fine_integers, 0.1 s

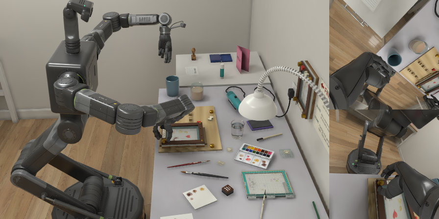R 413 -154 64, 0 1 -100, -86 51 0, 32, tips 15 23 124, 24 70 125, 6 70 125, -10 40 66, -22 39 60. L 422 401 201, -9 -88 -47, -5 -47 88, 23, tips 15 -27 124, 24 -66 125, 6 -66 125, -10 -40 66, -21 -39 59. Base. Camera 513 -1607 1117, -5 85 -53, 100 3 -5
41313,-15374,6404,-15507,27272,124,3210,1516,2320,12398,2402,7010,12512,631,7049,12523,-970,4010,6610,-2156,3889,5955,42167,40138,20099,20553,-1077,-645,2344,1506,-2746,12417,2358,-6590,12546,623,-6589,12540,-966,-4002,6577,-2108,-3945,5923,0,0,0

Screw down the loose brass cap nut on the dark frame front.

41302,-15424,6226,-22094,22373,-26,2664,1516,2620,12398,2402,6660,12512,631,6649,12523,-977,4088,6543,-2135,3892,5960,42126,40146,20130,20553,-1079,-646,2351,1527,-2711,12418,2360,-6586,12548,622,-6603,12545,-968,-4002,6580,-2172,-3947,5864,10,-2,4
